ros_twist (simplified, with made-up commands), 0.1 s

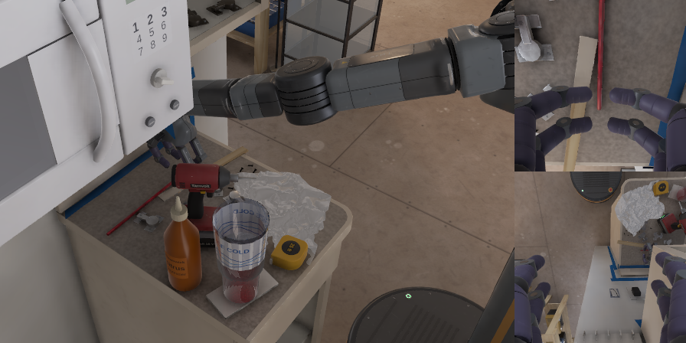R 615 35 616, 0 0 -100, 0 100 0, 151, tips 22 -87 176, 22 87 176, -22 87 176, -22 -87 176. L 751 362 41, 0 0 -100, 100 0 0, 20, tips 22 20 156, 22 -20 156, -22 -19 156, -22 20 156. Camera -92 1188 1105, 42 -60 -68, -80 -59 2

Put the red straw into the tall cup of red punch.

right_twist: {linear: {x: 0.000, y: 0.000, z: 0.000}, angular: {x: 0.00, y: 0.00, z: 0.00}}
right_gripper: {position: 0.151}
right_thumb: {thumb_x: 0.000, thumb_y: 0.000, thumb_z: 0.000}
right_index: {index_x: 0.000, index_y: 0.000, index_z: 0.000}
right_middle: {middle_x: 0.000, middle_y: 0.000, middle_z: 0.000}
right_ring: {ring_x: 0.000, ring_y: 0.000, ring_z: 0.000}
left_twist: {linear: {x: -0.003, y: -0.003, z: -0.037}, angular: {x: 0.00, y: 0.00, z: 0.00}}
left_gripper: {position: 0.020}
left_thumb: {thumb_x: 0.000, thumb_y: 0.000, thumb_z: 0.000}
left_index: {index_x: 0.000, index_y: 0.000, index_z: 0.000}
left_middle: {middle_x: 0.000, middle_y: 0.000, middle_z: 0.000}
left_ring: {ring_x: 0.000, ring_y: 0.000, ring_z: 0.000}
